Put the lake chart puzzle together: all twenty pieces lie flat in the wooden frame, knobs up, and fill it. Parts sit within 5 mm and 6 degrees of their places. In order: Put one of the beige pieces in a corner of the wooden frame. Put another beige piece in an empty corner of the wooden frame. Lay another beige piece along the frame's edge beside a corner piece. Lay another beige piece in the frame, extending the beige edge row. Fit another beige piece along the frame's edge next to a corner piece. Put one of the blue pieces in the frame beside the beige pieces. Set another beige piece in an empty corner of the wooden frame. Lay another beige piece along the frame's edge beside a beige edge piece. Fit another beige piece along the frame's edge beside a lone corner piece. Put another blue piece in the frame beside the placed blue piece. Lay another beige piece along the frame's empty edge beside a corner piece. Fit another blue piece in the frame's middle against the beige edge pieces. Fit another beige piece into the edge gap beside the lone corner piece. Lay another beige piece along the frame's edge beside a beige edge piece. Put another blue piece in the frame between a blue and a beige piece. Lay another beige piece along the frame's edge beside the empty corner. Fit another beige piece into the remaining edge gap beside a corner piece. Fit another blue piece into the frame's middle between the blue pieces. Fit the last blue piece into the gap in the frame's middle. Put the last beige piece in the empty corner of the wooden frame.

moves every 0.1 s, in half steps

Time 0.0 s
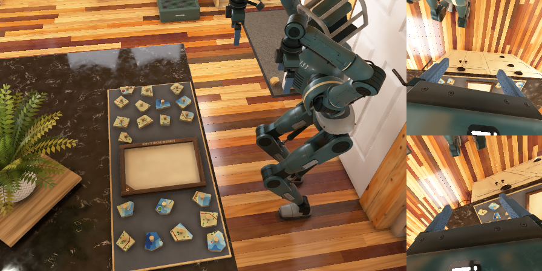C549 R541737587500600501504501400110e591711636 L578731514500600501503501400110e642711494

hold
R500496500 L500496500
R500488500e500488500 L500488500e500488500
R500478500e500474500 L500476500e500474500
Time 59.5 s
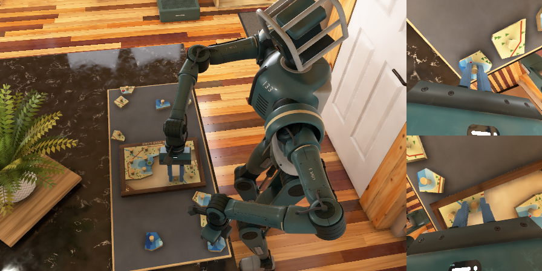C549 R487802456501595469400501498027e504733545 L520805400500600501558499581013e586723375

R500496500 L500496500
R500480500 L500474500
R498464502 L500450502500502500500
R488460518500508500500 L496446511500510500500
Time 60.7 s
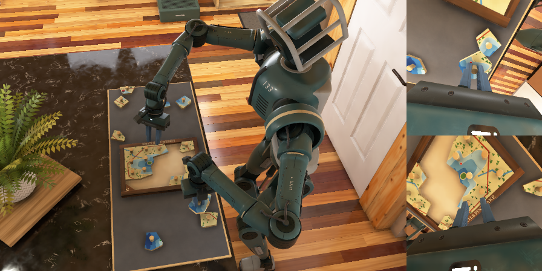C549 R461793496492597476410503543027e501724572 L505793430500600501598499522013e562741377

R429500616504536499500 L453500592500558502500
R430500614504534499500 L455500591500556500500
R430500614504534501500 L455500591500556500500
R430502614502536500500 L455500591500558500500
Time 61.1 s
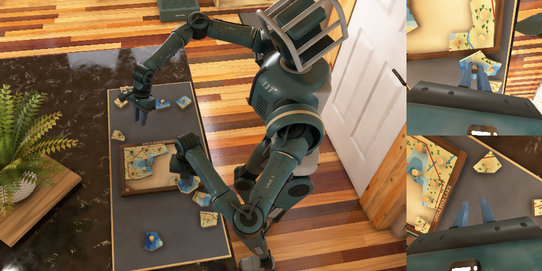C549 R445793521487597482424502565027e503723584 L495793450500600501598500479013e540751388

R430502614502536500500 L455500591500558500500
R430504614502534502500 L458500583502556500500e430504563
R430504612502534502500 L462500574502552502500e440484555
R436504605502534502500 L472506556502544502500e456486544
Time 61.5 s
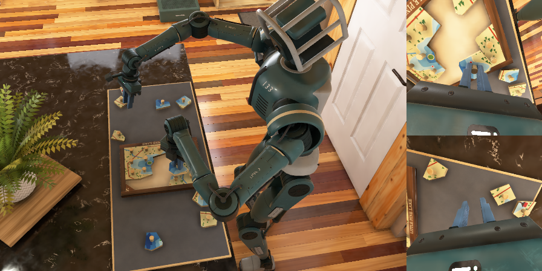C549 R430794546482597486444501583027e505726590 L487793468500600501581500441013e524752401

R443504590501530504500 L482514539500532500500e473498531
R455502568501524504500 L490526520502518500500
R470502547500518502500 L494534507
R485502523 L498526502500502500500
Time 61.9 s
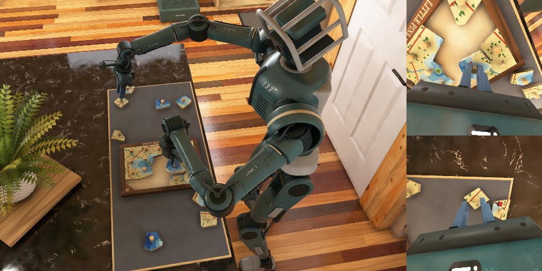C549 R421795560478597489458501591027e504729589 L485799472500600501574501432013e521753406

R494500507
hold
hold
R500512498502502502500 L500504500500498500500
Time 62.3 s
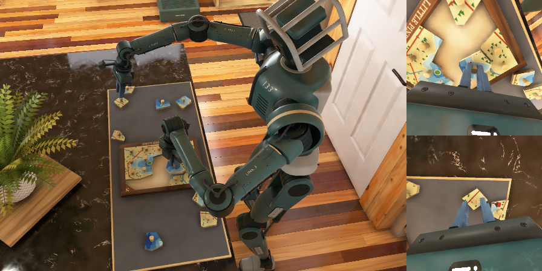C549 R421795560478597489458500591027e504730588 L484799472500600501573500432013e521753406

R500526498 L500508500498498498500
R500534500 L500514500
R498532500 L500516500
R498524500 L504514499
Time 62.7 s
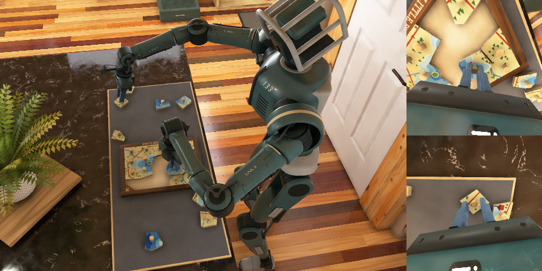C549 R421802560477597490459500591027e504733588 L485802472502600500574499433013e521754407

R500518500 L507508497
R500512500 L505506497
R500508500500500500473 L502506498500500500514
hold
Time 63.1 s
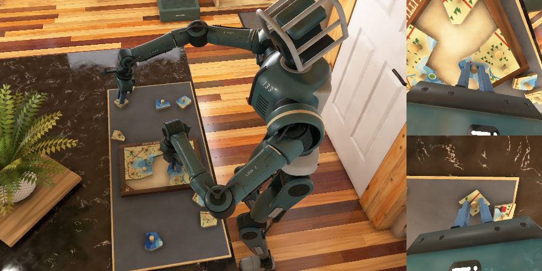C549 R421804560477597490459500591022e504734587 L485803471501600501574499433019e522755406

hold
hold
R500496500 L498496500
R500474500 L498478500
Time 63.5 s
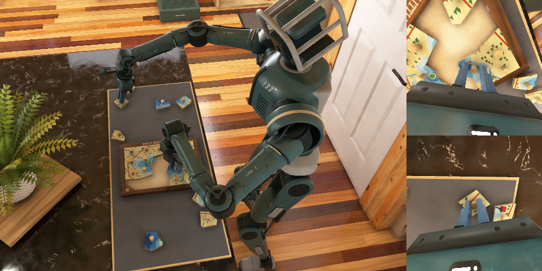C549 R421803560477597490459500591013e504734587 L485803471502600500574499433027e522755406

R502450498500498500500 L500462500
R511444488500486500500 L507458495
R524454474500470500500 L511466488
R545472452500450500500 L517478479
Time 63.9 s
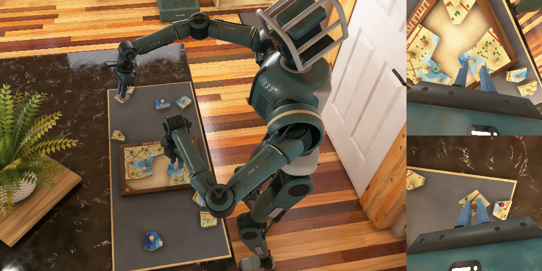C549 R424793556479597487445499584013e505728591 L487795470501600501574499433027e521751404

R565486434498434498500 L522488472
R582496417498422498500 L527496467
R591498404500416498500 L530500463500500500500
R598500402500414498500e502492500 L530500461
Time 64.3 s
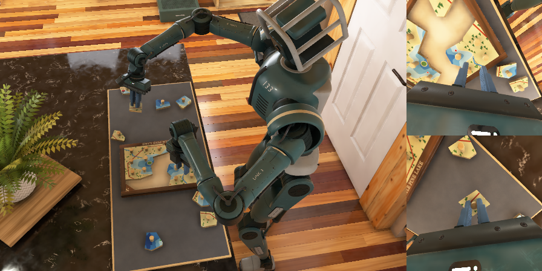C549 R443792537490597478408499539013e507726596 L493794462501600501574500433027e527750398

R598500400498414498500e495496487 L530500461
R598502402498412498500e491500476 L530500463
R598502402500412498500 L530500463500502500500
R599502404500414498500 L532502462
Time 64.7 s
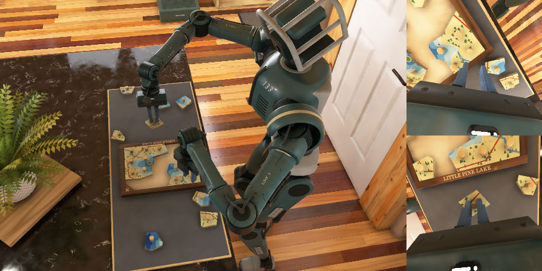C549 R464792516506597477403500474013e505725591 L499794454501600501573500432027e536748390

R599500406500414500500 L530502461
R596500407498414500500 L530504461
R594500409498414498500 L530506463
R589500416500416498500 L528506465
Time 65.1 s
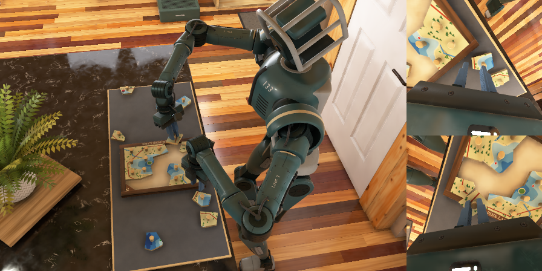C549 R485792497519597485439500421013e502727577 L506795446501600500573500432027e546746383

R578500426500422500500 L525506468502500500500
R559506443500436500500 L519504475
R541514461500452500500 L513502484
R520526480498472500500e500512469 L506502493
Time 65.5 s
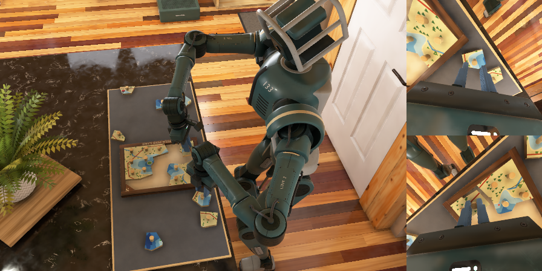C549 R497794486523597494478500402013e501729563 L510795441500600501573501432027e553743380

R508536491498488500500e501512486
R502526498500498500500e501510494
hold
hold
